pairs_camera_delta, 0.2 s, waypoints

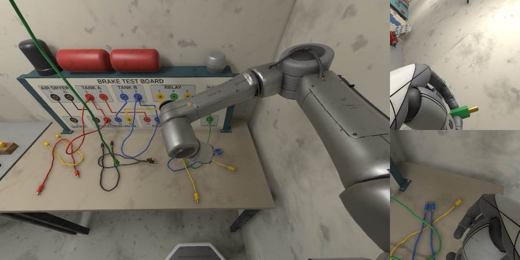R -5 85 577, -35 24 90, 92 26 29, 12, tips 16 31 122, 18 71 124, 7 47 80, -11 43 71. L -319 -286 236, 8 -68 73, 100 2 -9, 2, tips 18 -39 121, 20 -64 124, 7 -49 67, -11 -46 60. Base. Head -1 47. Camera 705, 0 -68 -73

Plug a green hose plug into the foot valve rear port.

R: position x=+0 y=+0 z=+0 grip=-1 thumb thumb_x=+0 thumb_y=-1 thumb_z=+0 index index_x=+0 index_y=+0 index_z=+0 middle middle_x=+0 middle_y=+0 middle_z=+0 ring ring_x=+0 ring_y=+0 ring_z=+0 | L: position x=+0 y=+0 z=+0 grip=-2 thumb thumb_x=-2 thumb_y=-13 thumb_z=-4 index index_x=+2 index_y=+14 index_z=-8 middle middle_x=+0 middle_y=+0 middle_z=+0 ring ring_x=+0 ring_y=+0 ring_z=+0 | base forward=+0 left=+0 turn_left=+0.0
